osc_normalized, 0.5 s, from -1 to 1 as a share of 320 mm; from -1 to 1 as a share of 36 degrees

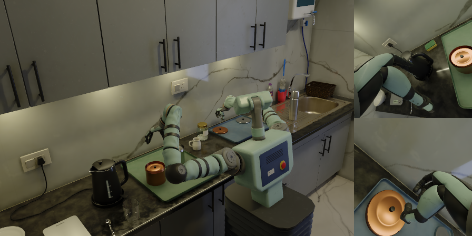R 724 -401 110, 5 0 -100, 99 -12 5, 17, tips 14 19 91, 14 60 92, 5 37 62. L 346 429 350, 0 0 -100, -87 -50 0, 81, tips 13 10 103, 18 -89 104, 3 -90 105. Base. Camera -807 1177 1060, 73 -56 -39, -62 -78 -5

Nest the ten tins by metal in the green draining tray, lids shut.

[0.011, -0.038, -0.158, 0.007, 0.013, -0.137, 0.57, 0.000, 0.000, 0.000, 0.000, 0.000, 0.000, 0.000, 0.000, 0.000, 0.001, 0.000, 0.000, 0.000, 0.000, 0.000, -1.00, 0.000, 0.000, 0.000, 0.000, 0.000, 0.000, 0.000, 0.000, 0.000, 0.000, 0.000, 0.000]
